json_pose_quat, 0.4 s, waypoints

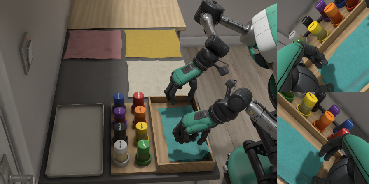R 560 78 73, 4 1 -100, 98 19 4, 40, tips 15 19 124, 23 75 125, 6 75 125, -10 40 66, -21 39 60. L 560 271 74, 3 -1 -100, -97 25 -3, 39, tips 15 -20 125, 24 -74 126, 7 -74 125, -10 -40 66, -21 -39 60. Base. Camera 779 1009 863, -6 -78 -63, -100 7 1
{"right": {"position": [0.560, 0.078, 0.073], "rotation": [0.012, 0.638, 0.770, 0.015], "gripper": 0.040, "thumb": [0.015, 0.019, 0.124], "index": [0.023, 0.075, 0.125], "middle": [0.006, 0.075, 0.125], "ring": [-0.010, 0.040, 0.066], "little": [-0.021, 0.039, 0.060]}, "left": {"position": [0.560, 0.271, 0.074], "rotation": [0.009, -0.612, 0.791, -0.012], "gripper": 0.039, "thumb": [0.015, -0.020, 0.125], "index": [0.024, -0.074, 0.126], "middle": [0.007, -0.074, 0.125], "ring": [-0.010, -0.040, 0.066], "little": [-0.021, -0.039, 0.060]}, "base": [0.000, 0.000, 0.000]}

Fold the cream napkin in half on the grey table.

{"right": {"position": [0.578, -0.069, 0.082], "gripper": 0.052, "thumb": [0.015, 0.013, 0.124], "index": [0.023, 0.080, 0.125], "middle": [0.006, 0.080, 0.125]}, "left": {"position": [0.577, 0.123, 0.082], "rotation": [0.009, -0.612, 0.791, -0.011], "gripper": 0.052, "thumb": [0.015, -0.013, 0.125], "index": [0.024, -0.081, 0.126], "middle": [0.007, -0.080, 0.125], "ring": [-0.010, -0.040, 0.065], "little": [-0.022, -0.039, 0.060]}}
